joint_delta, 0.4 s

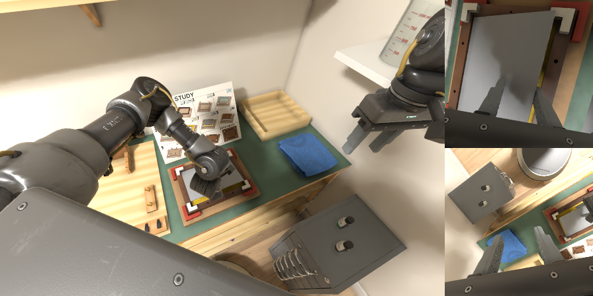R joints 132 24 -114 117 -68 32 157, 450 -170 462, 0 0 -100, -42 91 0, 50. L joints 76 17 -125 115 -65 -52 -41, 434 167 80, 42 3 -91, -68 -65 -34, 45. Torso joints 839. Base. Head 20 52. Camera 121 26 768, 58 21 -79, 34 -94 0

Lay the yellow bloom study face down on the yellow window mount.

R499500500500500499500500 L483480500496483488527500 B500500500 E500500
